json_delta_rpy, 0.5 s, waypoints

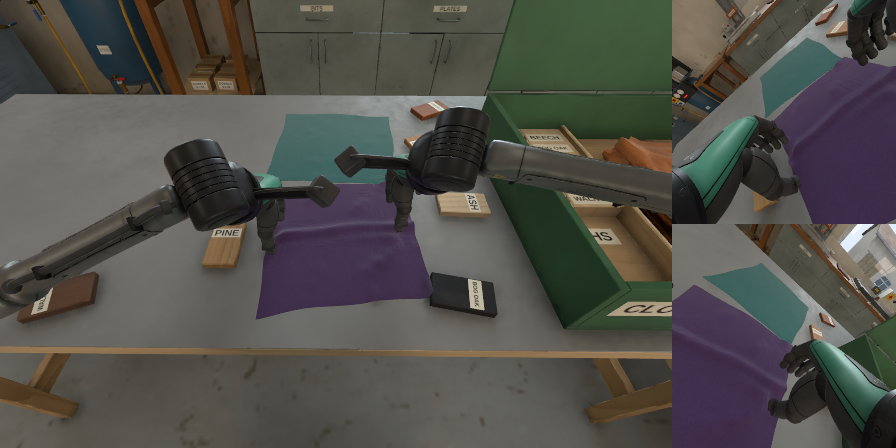R 519 -101 864, 1 -1 -100, 100 1 1, 50, tips 15 15 124, 21 80 126, 4 80 125, -13 80 122, -28 82 109. L 479 99 861, 2 0 -100, -100 -1 -2, 51, tips 15 -14 124, 21 -80 125, 4 -79 125, -13 -80 122, -28 -82 110. Base. Head 0 38. Camera 167 0 1234, 66 0 -75, 0 -100 0

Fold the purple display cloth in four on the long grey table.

{"right": {"position": {"x": -12.3, "y": -2.6, "z": -0.3}, "grip": 0.53, "thumb": {"thumb_x": 0.1, "thumb_y": -0.1, "thumb_z": 0.0}, "index": {"index_x": -0.1, "index_y": 0.5, "index_z": 0.0}, "middle": {"middle_x": 0.0, "middle_y": 0.1, "middle_z": 0.0}, "ring": {"ring_x": 0.0, "ring_y": 0.2, "ring_z": 0.0}, "little": {"little_x": 0.0, "little_y": 0.2, "little_z": 0.0}}, "left": {"position": {"x": 0.2, "y": -0.1, "z": -0.5}, "rotation": {"roll": 0.0, "pitch": -0.2, "yaw": 0.0}, "thumb": {"thumb_x": -1.3, "thumb_y": 1.5, "thumb_z": -0.4}, "index": {"index_x": -0.1, "index_y": 0.1, "index_z": 0.0}, "middle": {"middle_x": 0.0, "middle_y": -0.1, "middle_z": 0.0}, "ring": {"ring_x": 0.0, "ring_y": -0.1, "ring_z": 0.0}, "little": {"little_x": 0.1, "little_y": -0.1, "little_z": 0.0}}, "base": {"forward": -0.1, "left": 0.2, "turn_left": 0.0}, "head": {"pan": -0.1, "tilt": 0.0}}
